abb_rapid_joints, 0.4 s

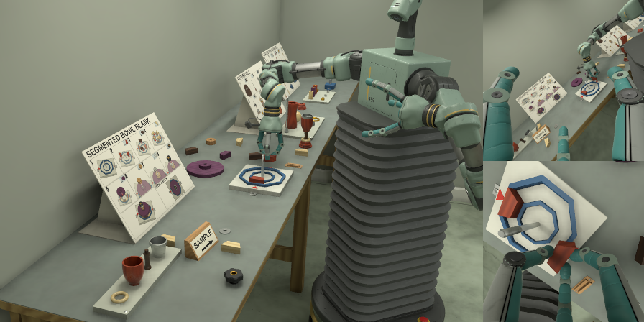R joints 76 47 -86 119 -133 95 -14, 445 -172 78, 10 14 -98, -53 -83 -17, 24, tips 0 -25 147, 14 11 144, -12 11 144. L joints 8 53 43 117 -78 98 -153, 348 335 394, 40 -91 -7, -92 -39 -5, 142, tips 0 82 147, 71 -41 147, -71 -41 147. Torso joints 361. Base. Camera 1177 1500 778, -32 -87 -37, -94 34 1
T_ROB_R: MoveAbsJ [75.8,46.7,-85.7,119.1,-133.4,95.5,-13.9], vmax, fine, tool0;
T_ROB_R: g_MoveTo 23.6;
T_ROB_R: Set_thumb [0.0,-25.4,146.7];
T_ROB_R: Set_index [13.7,10.9,143.8];
T_ROB_R: Set_middle [-12.4,10.8,144.1];
T_ROB_L: MoveAbsJ [7.9,52.7,43.5,116.9,-78.2,98.1,-153.2], vmax, fine, tool0;
T_ROB_L: g_MoveTo 142.1;
T_ROB_L: Set_thumb [0.0,82.0,146.6];
T_ROB_L: Set_index [71.1,-41.1,146.5];
T_ROB_L: Set_middle [-71.1,-41.0,146.5];
Set_torso [361.3];
Set_base [0.0,0.0,0.0];

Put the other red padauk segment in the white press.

T_ROB_R: MoveAbsJ [75.3,45.1,-86.8,118.2,-135.2,94.3,-7.8], vmax, fine, tool0;
T_ROB_R: g_MoveTo 8.5;
T_ROB_R: Set_thumb [0.0,-15.5,142.9];
T_ROB_R: Set_index [10.7,5.9,141.8];
T_ROB_R: Set_middle [-8.4,4.8,141.1];
T_ROB_L: MoveAbsJ [7.8,52.6,43.5,116.9,-78.2,98.2,-153.4], vmax, fine, tool0;
Set_torso [362.2];
Set_base [0.1,0.0,0.0];
